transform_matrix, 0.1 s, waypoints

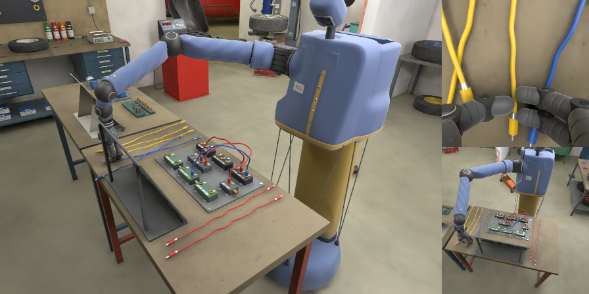R 909 -547 3, 1 1 -100, -3 100 1, 1, tips 0 -13 160, 15 9 161, -15 13 161. Base. Camera 1272 783 830, -53 -68 -51, -79 61 1
matrix: -1.000 -0.027 0.009 0.909 -0.027 1.000 0.008 -0.547 -0.009 0.008 -1.000 0.003; gripper: 0.001; thumb: 0.000 -0.013 0.160; index: 0.015 0.009 0.161; middle: -0.015 0.013 0.161
base: 0.000 0.000 0.000

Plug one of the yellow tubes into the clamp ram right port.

matrix: -1.000 -0.027 0.006 0.909 -0.027 1.000 0.004 -0.548 -0.006 0.004 -1.000 0.001; gripper: 0.000; thumb: 0.000 0.008 0.144; index: 0.015 -0.009 0.150; middle: -0.015 -0.006 0.150
base: 0.001 0.000 0.000
